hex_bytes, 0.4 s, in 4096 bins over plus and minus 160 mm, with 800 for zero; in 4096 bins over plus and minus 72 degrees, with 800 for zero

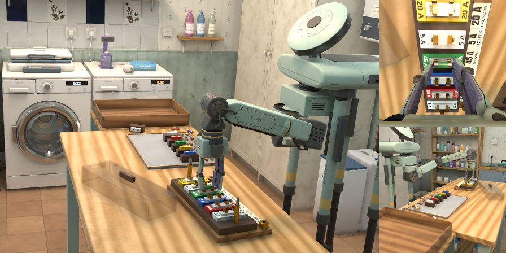R 98 619 1487, 1 100 0, 91 -1 40, 43. Base. Camera 708, 2 28 96, 100 -6 0

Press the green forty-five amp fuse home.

82F82C78D800800800A47800800800
